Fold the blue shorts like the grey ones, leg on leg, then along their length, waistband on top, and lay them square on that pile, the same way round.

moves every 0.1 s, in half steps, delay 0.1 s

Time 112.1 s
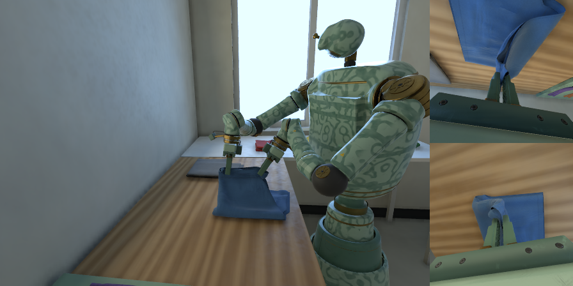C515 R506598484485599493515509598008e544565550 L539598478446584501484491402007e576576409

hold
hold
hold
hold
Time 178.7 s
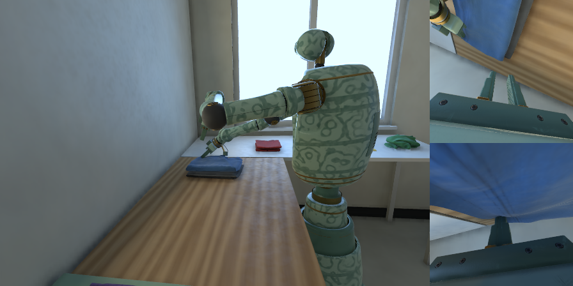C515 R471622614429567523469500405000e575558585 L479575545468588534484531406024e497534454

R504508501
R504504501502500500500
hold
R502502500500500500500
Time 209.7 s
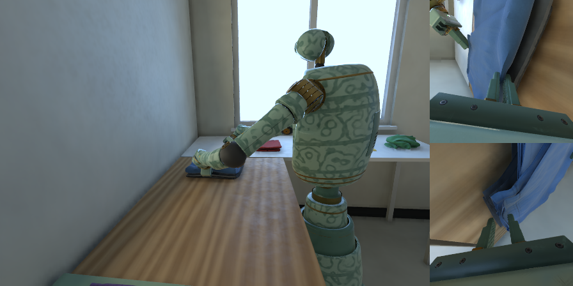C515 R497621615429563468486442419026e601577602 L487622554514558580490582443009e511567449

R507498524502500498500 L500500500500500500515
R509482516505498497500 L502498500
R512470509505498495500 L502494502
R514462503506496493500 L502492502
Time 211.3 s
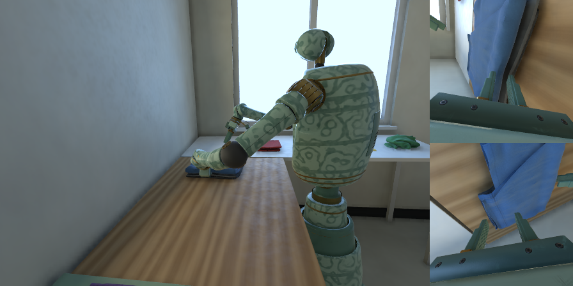C515 R509597604455587483482472406053e603571612 L486620547514558580490582443024e511565443

R521466457510496482509 L485474495483492511500
R523466458510496482500 L484468501481490512500
R523466458510496480509 L482468498481490514500
R523466458510496480500 L482468496479490514500
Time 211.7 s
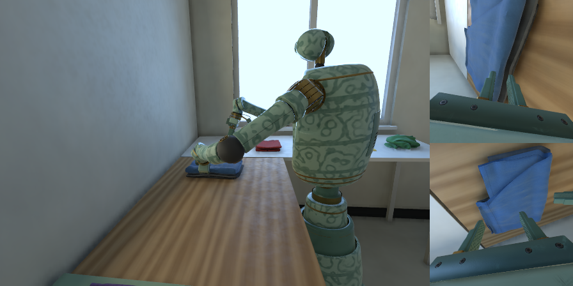C515 R513590595467594489482483403070e598566612 L483616546507565575488575436024e508559441

R523466460510496480509 L482466498479490514500
R523468460510498482500e465458499 L482466500481488514500
R520470463510498484500e468458497 L484470499481490512500e483472513
R513480476506498489500e478470497 L490480498488494508500e490480510
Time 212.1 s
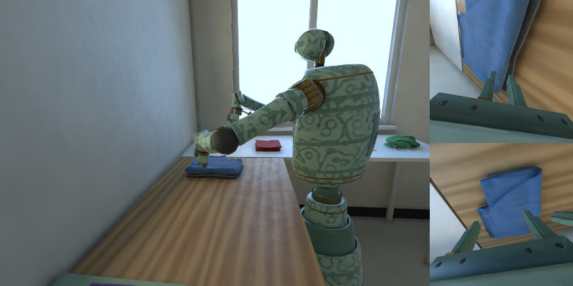C515 R518584586481598497482493402088e591557613 L479609546494576565486563424024e504552442

hold
R502498498
hold
R499502496500500500484 L500500502498500500493
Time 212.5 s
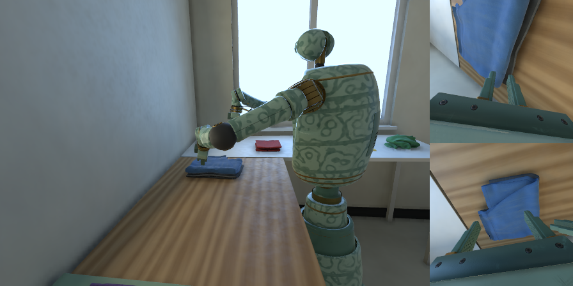C515 R520581583486599500482497402088e589553612 L478606545490579560485559420024e503549444

R494516482501500506500 L494502509491498504500
R488532469501500513467 L488506516482498508494
R484538462503500515500 L486506517478498510500
R482540459505500517484 L486504519477496512489
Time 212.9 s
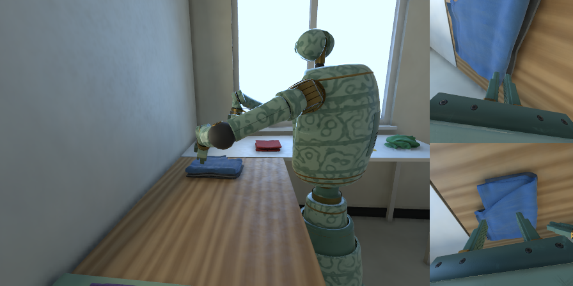C515 R518586578480598501482497402055e589560608 L476608548486584553484551415011e501548451

R482538459505500517500 L486506517477496512500
R484538460505500517483 L486506517477498512500
R484538460503500517500 L486504519478498510500
R484540460503500517478 L486506519478496510500
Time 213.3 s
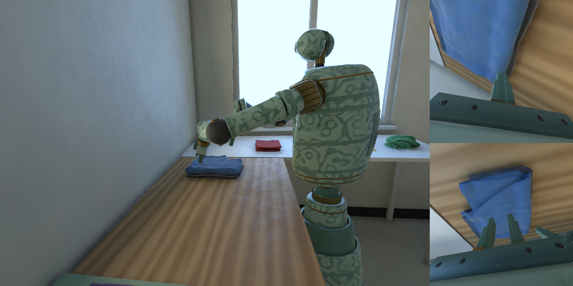C515 R514593571470595504483498402022e590566603 L473609551479589540483537409000e500548459

R484538460503500517500 L486506519479496512500
R484540460505500517500 L486506517477498512500
R484540460505500517500 L486506517478498510500
R484540460503500515500 L486506517478498510500
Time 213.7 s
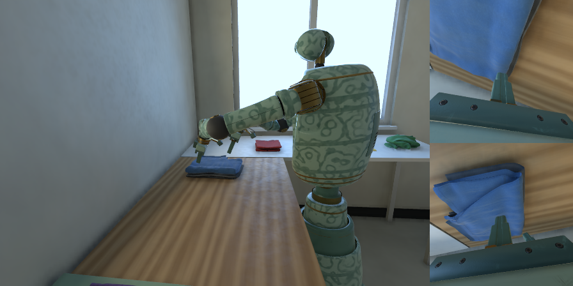C515 R510602562458591506483499401000e592573597 L470610555471593524482520404000e500546472

R484538460503502515500 L486506519477498512500
R486538462503500515500 L488508518479498510500
R490532478502500511500 L494512511488498508500
R498526491 L499518504
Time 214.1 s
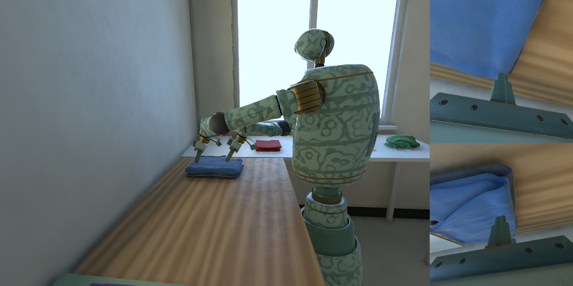C515 R506611554449585509483500401000e593577591 L467612559465593508483502402000e502546486

R500524498 L502524500
R502524500 L500524498500500500500
R502522500 L500524498
R502522500 L500522500
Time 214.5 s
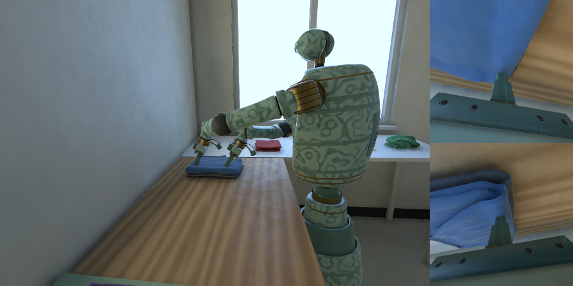C515 R506616553447584509483500401000e594579590 L466617560463593506483500401000e504548488

R502524498 L500522500
R502522498 L502522500
R500512500 L502514500
R500504500
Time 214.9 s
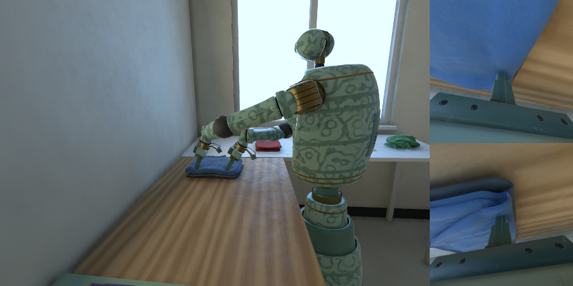C515 R506622553447584509483500401000e595580589 L466622560463593506483500401000e505551489

hold
hold
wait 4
R500478500 L500478498
R500456500 L500456500e486472491
